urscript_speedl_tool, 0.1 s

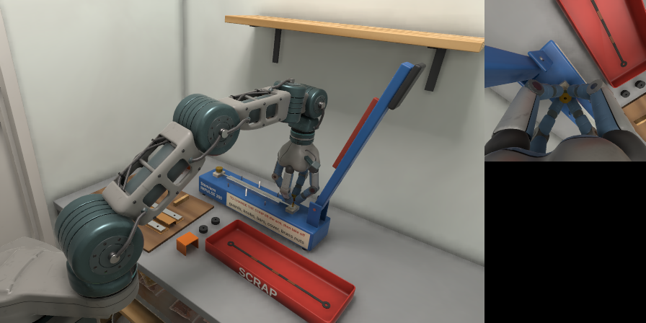R 165 469 766, -1 100 0, -83 0 56, 17, tips 0 -18 156, 18 0 156, 0 18 157, -18 0 157. Base. Camera 587, 3 44 90, 100 -6 0

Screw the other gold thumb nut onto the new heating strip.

speedl(in_tool([-0.011, -0.006, 0.006, -0.02, -0.02, -0.04]), a=5)
rq_move(252)
set_thumb([0.000, 0.000, 0.000])
set_index([0.004, 0.000, 0.012])
set_middle([0.000, -0.009, -0.009])
set_ring([0.000, 0.000, 0.000])
set_base([0.000, 0.000, 0.00])
